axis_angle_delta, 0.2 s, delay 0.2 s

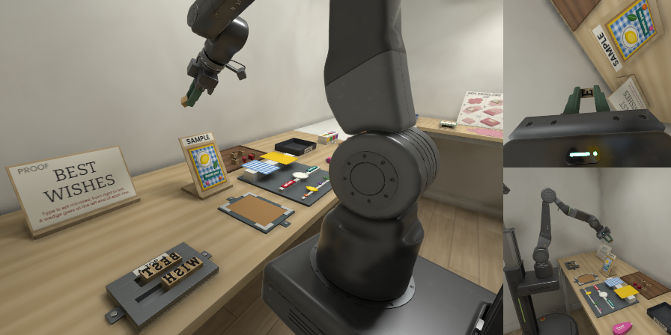R 627 14 288, 63 17 -76, -75 37 -54, 24. Base. Camera -80 370 380, 71 -60 -37, -64 -77 4

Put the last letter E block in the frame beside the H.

position: -9.6 6.7 1.4; rotation: 0.79 0.24 -0.57 38.0; gripper: 1.8
base: 0.0 0.0 0.0
